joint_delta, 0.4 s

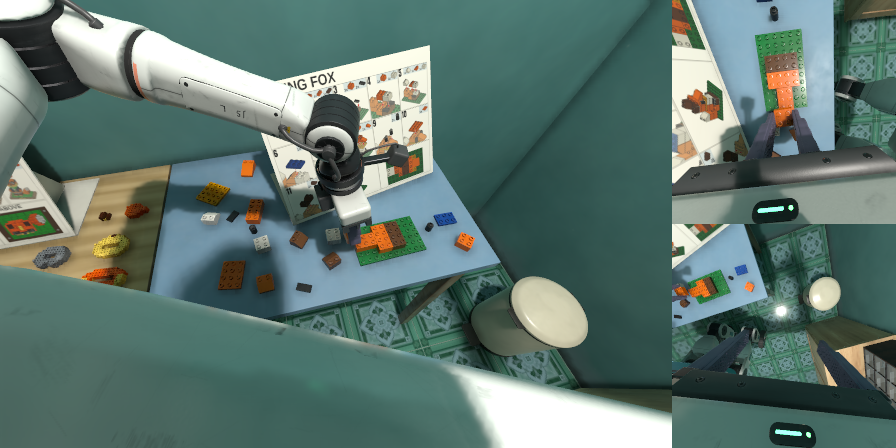R joints -9 126 28 99 -52 98 -156, 374 -384 358, 0 0 -100, 0 -100 0, 128. L joints 98 25 -110 110 -92 64 23, 408 38 68, 7 -13 -99, -88 -48 0, 30. Torso joints 315. Head 12 57. Camera 139 14 511, 53 11 -84, 21 -98 0

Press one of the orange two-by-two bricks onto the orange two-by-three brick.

R500499500500500500500500 L483461507461499495488470
